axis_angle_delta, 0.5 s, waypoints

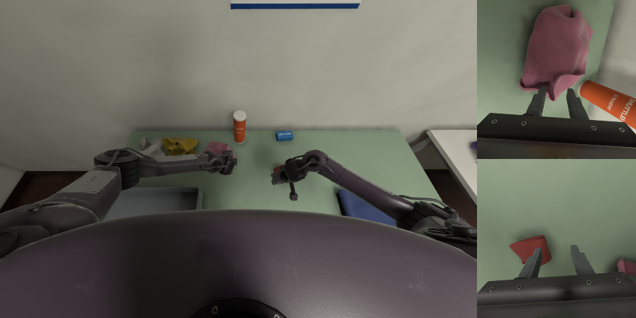R 382 -197 131, 17 3 -99, -18 98 0, 50. L 524 52 86, 57 0 -82, 82 0 57, 36. Base. Head 0 62. Camera 120 -1 854, 47 0 -88, 0 -100 0

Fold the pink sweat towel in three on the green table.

right position: 0.0 0.1 0.0
left position: 2.0 0.1 -3.0
base: 0.0 0.1 0.0
head: -0.6 0.0
